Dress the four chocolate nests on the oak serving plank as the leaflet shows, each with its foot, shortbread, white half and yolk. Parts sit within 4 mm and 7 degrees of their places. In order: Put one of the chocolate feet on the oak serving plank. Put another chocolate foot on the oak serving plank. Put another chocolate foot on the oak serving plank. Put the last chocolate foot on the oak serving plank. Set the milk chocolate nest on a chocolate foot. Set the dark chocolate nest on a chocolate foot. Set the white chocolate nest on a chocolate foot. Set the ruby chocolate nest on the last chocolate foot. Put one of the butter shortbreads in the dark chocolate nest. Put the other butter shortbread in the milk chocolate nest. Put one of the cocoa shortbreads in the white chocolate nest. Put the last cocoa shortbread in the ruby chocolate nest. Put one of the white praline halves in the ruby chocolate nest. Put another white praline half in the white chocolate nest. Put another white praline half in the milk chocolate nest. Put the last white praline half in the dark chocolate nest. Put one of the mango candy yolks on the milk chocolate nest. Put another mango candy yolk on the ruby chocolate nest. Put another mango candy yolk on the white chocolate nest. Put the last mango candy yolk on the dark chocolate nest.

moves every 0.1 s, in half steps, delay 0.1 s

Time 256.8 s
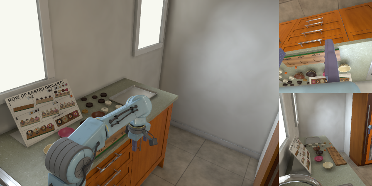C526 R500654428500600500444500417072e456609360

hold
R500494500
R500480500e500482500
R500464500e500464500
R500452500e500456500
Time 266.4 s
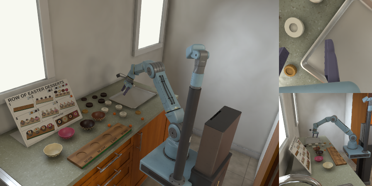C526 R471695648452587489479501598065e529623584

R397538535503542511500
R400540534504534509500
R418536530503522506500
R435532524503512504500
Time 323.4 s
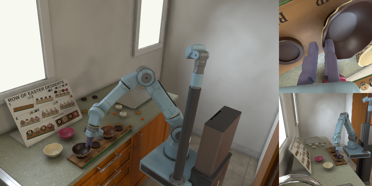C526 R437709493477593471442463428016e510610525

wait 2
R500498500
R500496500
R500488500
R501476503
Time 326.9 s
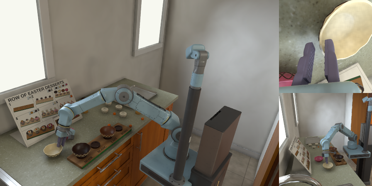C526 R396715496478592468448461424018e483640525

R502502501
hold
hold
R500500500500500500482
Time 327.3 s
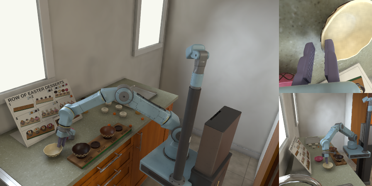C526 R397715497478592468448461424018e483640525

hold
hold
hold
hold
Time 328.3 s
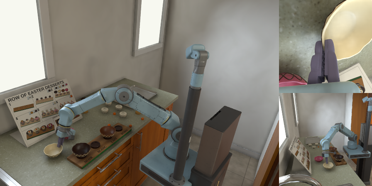C526 R397715497478592468448461424002e483640525

R504460500500498500500
R512442502500488500500
R522428505500478500500
R540428510500472500500
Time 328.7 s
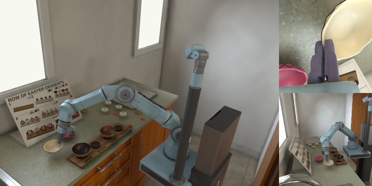C526 R398707497479592467451461422002e486636526

R559436514500468500500
R576450516498464499500
R585468519498464499500
R591484522500464500500
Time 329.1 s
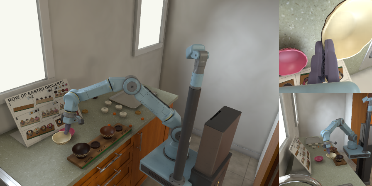C526 R410693499487592463471461413002e494625531

R593494521500464500500
R593500521501464498500
R589504521501466498500
R579508518500472500500
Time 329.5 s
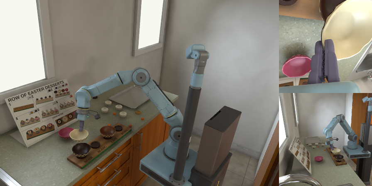C526 R432691504499592461498461408002e509613538

R562512515500480500500
R542514511500488500500
R522514505
R510510503
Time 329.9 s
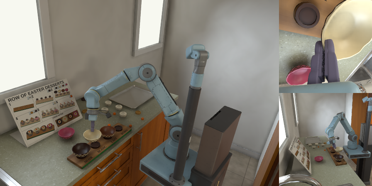C526 R443693507503592462509462408002e513610540

hold
hold
hold
R500502504
R500506513
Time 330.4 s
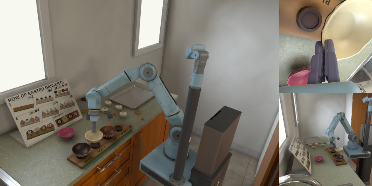C526 R444694507503592462509462408002e514610541

R500518530499500497500
R500530543
R500542543499500497500
R500548534499500497500
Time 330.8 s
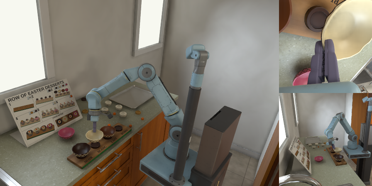C526 R444698513504592461509461408002e513611544

R499544518501500498500
R500532509
R502520501
R500514500
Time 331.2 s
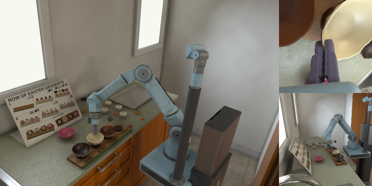C526 R444707518505592462509461408002e509615547

R500508500
hold
R500500500
hold
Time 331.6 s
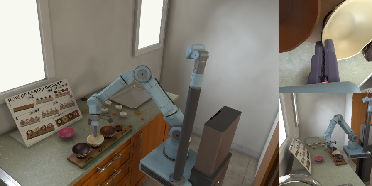C526 R444709518505592462509461408002e508616547

hold
R500502500500500500510
R500502500500500500508
R500500500
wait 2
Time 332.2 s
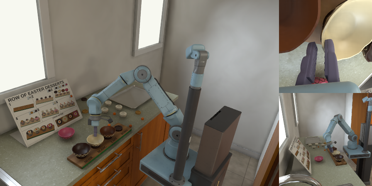C526 R444709518505592462509461408014e508616547

hold
R500498500
R501496498
R500486500
R497478505
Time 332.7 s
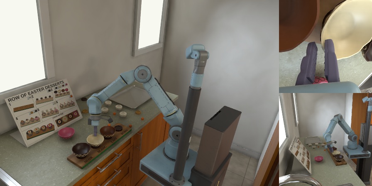C526 R444708517505592462509461408014e508616547

R487474511500504500500
R477474517500508500500
R464480519500516500500
R457490520500524500500
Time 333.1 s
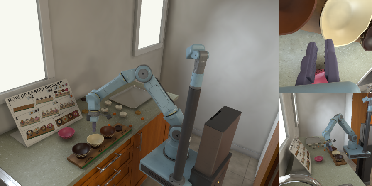C526 R440702521503592461503461408014e509615547

R452496522500530500500
R449496523499534502504
R447498522499534502500
R446500521499534502500
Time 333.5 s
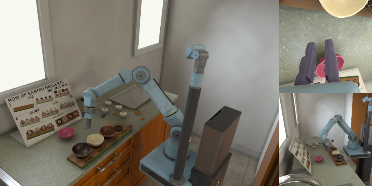C526 R430701525494592461484461409018e506617547

R446500521501534503500
R449502523502532501500
R456502519500528500500
R462502516499522502500
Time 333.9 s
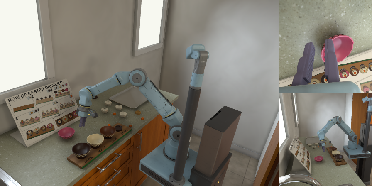C526 R419702530485592464463461416018e502621546

R471500512499514502500
R478500506502506501500
R488502505
R496500503500502500500
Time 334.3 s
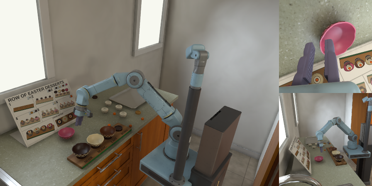C526 R413702532481592466456461419018e499624546

hold
hold
R494504503
R484508512
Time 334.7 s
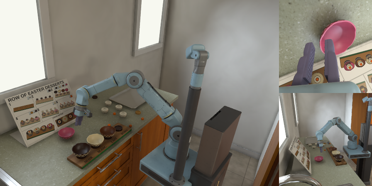C526 R413702532481592466455461420018e498624546

R468516521
R455526528
R457538520
R468544508
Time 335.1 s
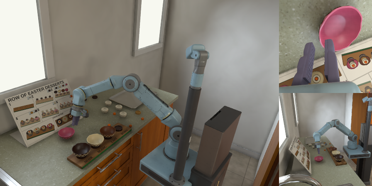C526 R406706537481592466455461420018e493631547

R483538498500500500500
R491530495
R497520496
R500512500
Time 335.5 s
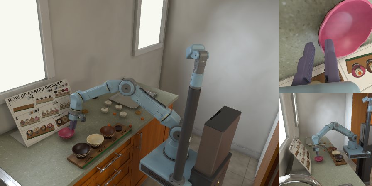C526 R402714537481592466455461420018e488638548

R501508503
R503504504
hold
hold
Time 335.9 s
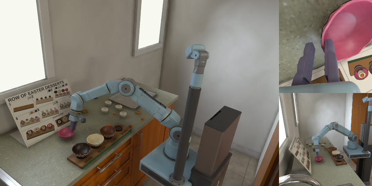C526 R402715537481592466455461420018e488639548

R500500500500500500482
hold
hold
hold
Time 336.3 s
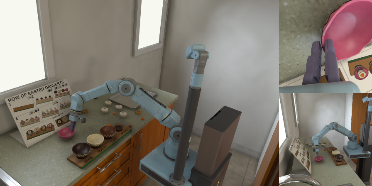C526 R402715537481592466455461420003e488639549

hold
hold
hold
hold
R501494498
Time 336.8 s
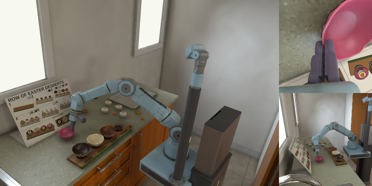C526 R402715537481592466455461420002e488639549

R501486498
R502470501
R505454503
R522436505
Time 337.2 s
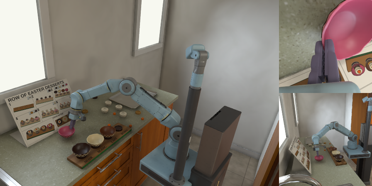C526 R403711537481592466455461420002e489637548

R543428509
R568430514
R585444519
R598460521
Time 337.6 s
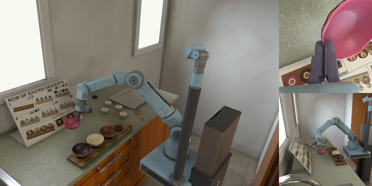C526 R414697540481592466455461420002e498625548

R606474523501498498500
R608486522
R608492522
R609498525500500500500
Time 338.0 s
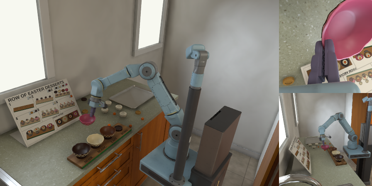C526 R436692544481592466455462419002e516610549

R609500525
R608500522
R604500522
R592500520
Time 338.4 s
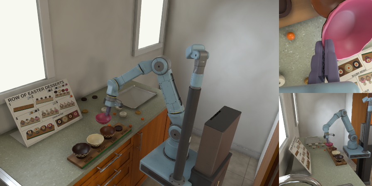C526 R460691549481592466455461419002e533601547

R575500518
R552502512
R532500508
R514500503
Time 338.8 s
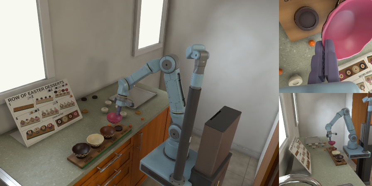C526 R474692552481592466455461419002e544597544

R504500502
hold
hold
R503504506
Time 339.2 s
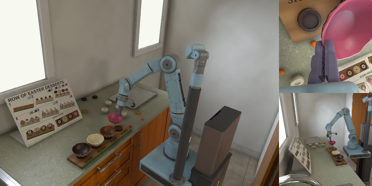C526 R475692553481592466455462419002e545596544

R508512515
R515526531
R519540540499500497500
R518550535
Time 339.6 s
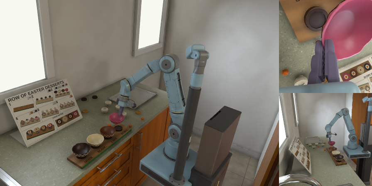C526 R478696557481592466455462419002e545597546

R512554525498500499500
R507544513
R503534506
R502522501
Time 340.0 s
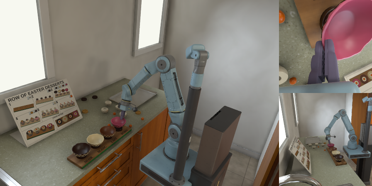C526 R480706562482592465455461420002e540600554

R500512500
R500506500
R500504500
hold
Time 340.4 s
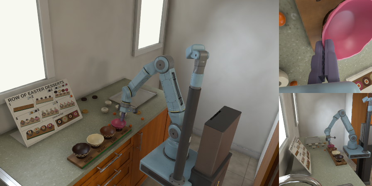C526 R480709562482592466455461420002e539602555

hold
hold
R500500500500500500510
R500500500500500500508
hold
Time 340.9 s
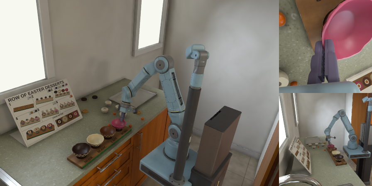C526 R480709562482592466455461420007e539602556

hold
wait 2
R499498497
R499494497
R500486500
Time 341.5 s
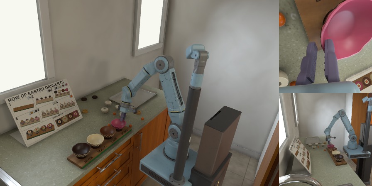C526 R480709562482592466455461420014e539602555

R503478506
R508476518501500498500
R514480533500502496500
R523490549504508488500
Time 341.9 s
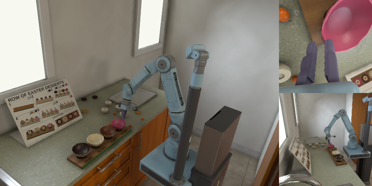C526 R481704564483593466454462420014e541600554

R531498560506512481539
R535506566507516474500
R537512570508516473500
R539514571507516470500
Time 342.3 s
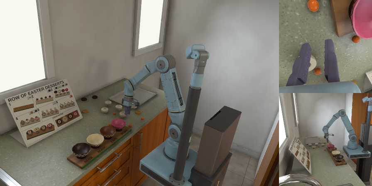C526 R488704577494596471441473424030e540601555

R540514574507516470500
R538516573505516471500
R538514568503514470500
R534514564503512474500
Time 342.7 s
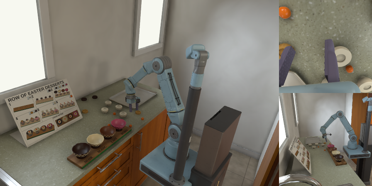C526 R497707593512596474429490431053e536605561

R527512551502508480500
R521508536501504489500
R511506522500502496500
R506502510
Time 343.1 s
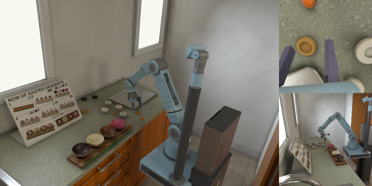C526 R502709603522594474424500434053e532610567

hold
R500500500
hold
R499502502
R501506507
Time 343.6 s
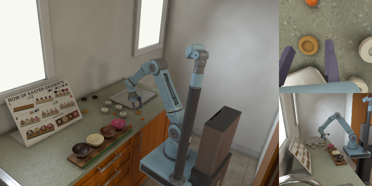C526 R502709604522594474424500435053e532610568

R503516515
R506530522
R509542525
R508540518501500498500
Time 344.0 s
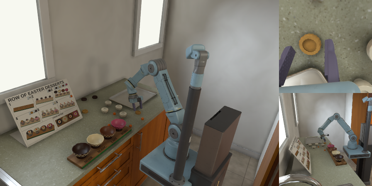C526 R503714607523594474424500435053e530613571

R506532510
R503520504
R504512502
R504506502
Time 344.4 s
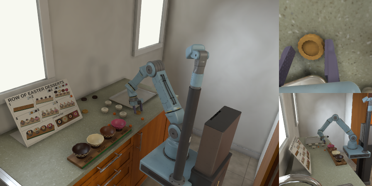C526 R505720609523594474424501435053e528616575

hold
hold
R500500500500500500488
hold
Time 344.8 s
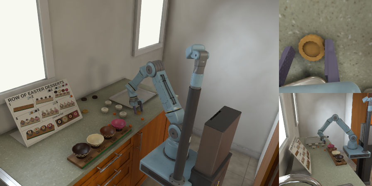C526 R505721610523594474424501435053e528617576

hold
hold
hold
R500500500500500500497
hold
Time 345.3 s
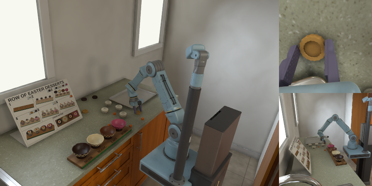C526 R505721610523594474424501435043e528617576

hold
R500494500
R500488500
R498472499
R496458495
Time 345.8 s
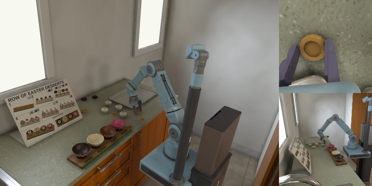C526 R505719610523594474424501435043e529615574

R489440483
R481430467
R469432447
R458442430
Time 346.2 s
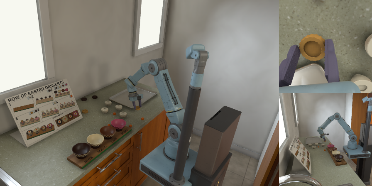C526 R503707606523594475424501435043e532610569

R451456419
R449468413
R448480411
R446488407500498500500
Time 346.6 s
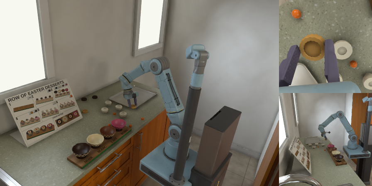C526 R493697589523594475424501435043e532605557

R445494409
R445496409
R445496409
R446496407500500500500
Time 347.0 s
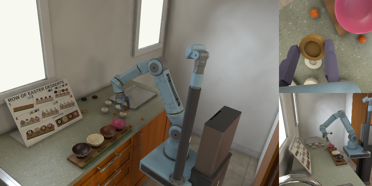C526 R481695569524594475425502434043e529604549

R446496407501500498500
R445496409
R445498409
R447498410
